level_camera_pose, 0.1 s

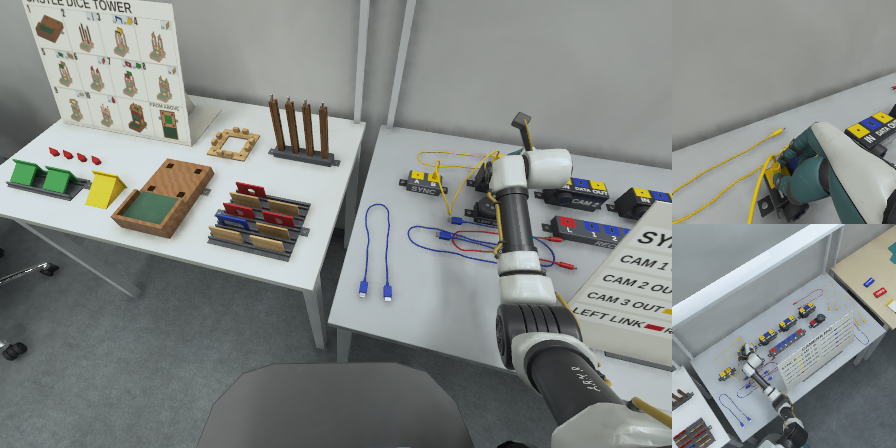R 416 541 567, -31 79 52, 86 0 51, 0, tips 14 38 124, 19 57 126, 7 45 62, -10 43 56, -22 42 51. Base. Head -1 51. Camera 1395, 0 82 57, 100 0 0
R604635392469579552586500551000t500500500i500500500m500500500r500500500l500500500 B500500500 E500500

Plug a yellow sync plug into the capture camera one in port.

R604636392469580551586501551000t501504499i501495498
